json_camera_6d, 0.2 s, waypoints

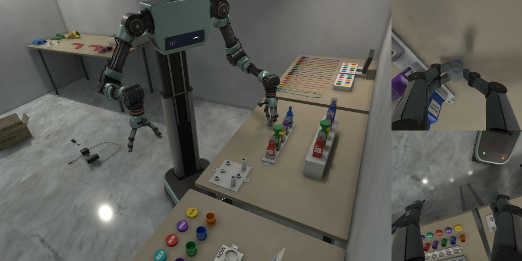R -229 50 1194, 10 83 55, 76 -42 50, 126, tips 0 -75 146, 12 74 147, -12 74 147. L 441 -65 1567, 12 87 48, -30 -43 85, 18, tips 0 18 144, 12 -18 146, -12 -18 145. Base. Camera 897, -9 -83 -55
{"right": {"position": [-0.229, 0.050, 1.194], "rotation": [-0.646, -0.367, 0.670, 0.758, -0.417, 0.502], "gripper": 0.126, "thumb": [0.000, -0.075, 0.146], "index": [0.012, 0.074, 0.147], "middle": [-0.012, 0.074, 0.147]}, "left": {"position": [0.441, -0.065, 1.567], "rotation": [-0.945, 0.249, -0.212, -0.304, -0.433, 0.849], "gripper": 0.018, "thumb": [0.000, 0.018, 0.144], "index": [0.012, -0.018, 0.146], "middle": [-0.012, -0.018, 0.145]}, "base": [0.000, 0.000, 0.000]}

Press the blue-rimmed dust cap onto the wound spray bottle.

{"right": {"position": [-0.230, 0.050, 1.194], "rotation": [-0.646, -0.366, 0.670, 0.758, -0.416, 0.503], "gripper": 0.126, "thumb": [0.000, -0.075, 0.146], "index": [0.012, 0.074, 0.147], "middle": [-0.012, 0.074, 0.147]}, "left": {"position": [0.440, -0.097, 1.545], "rotation": [-0.937, 0.262, -0.233, -0.329, -0.427, 0.842], "gripper": 0.004, "thumb": [0.000, -0.009, 0.130], "index": [0.012, 0.006, 0.136], "middle": [-0.012, 0.003, 0.136]}, "base": [0.000, 0.000, 0.000]}
